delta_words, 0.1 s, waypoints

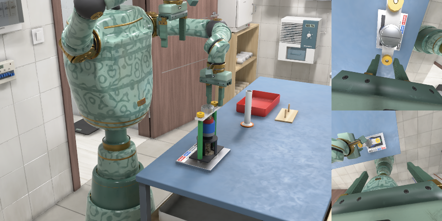R 22 282 1350, 1 100 0, -51 0 -86, 110. L 176 538 1445, -1 100 0, -80 0 59, 38. Base. Camera 753, -1 37 93, 100 2 0

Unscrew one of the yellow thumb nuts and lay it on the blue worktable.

R right 0 tipaway 0 L right 0 cw 42 B500500500
